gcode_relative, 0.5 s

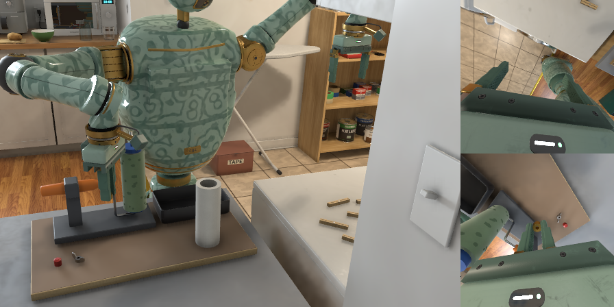R 524 -382 155, 0 0 -100, 78 -63 0, 16. L 411 389 305, 0 0 -100, 0 -100 0, 110. Base. Camera 1393 -608 635, -78 48 -40, 51 86 4

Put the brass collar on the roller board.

T1 G91 G1 X26.4 Y-29.2 Z-102.3 A0.0 B0.0 C0.0 S0.0
